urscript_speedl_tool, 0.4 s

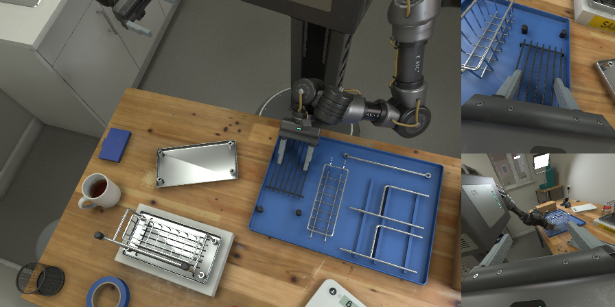R -299 721 752, 84 7 -53, -54 3 -84, 110. L 35 1002 420, -26 64 -73, -94 0 33, 65. Camera 1028, -13 90 41, 99 15 0

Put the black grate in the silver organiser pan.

speedl(in_tool([0.000, 0.000, 0.000, 0.00, 0.00, 0.00]), a=5) # right
rq_move(0) # right
speedl(in_tool([0.000, 0.000, 0.000, 0.00, 0.00, 0.00]), a=5) # left
rq_move(196) # left
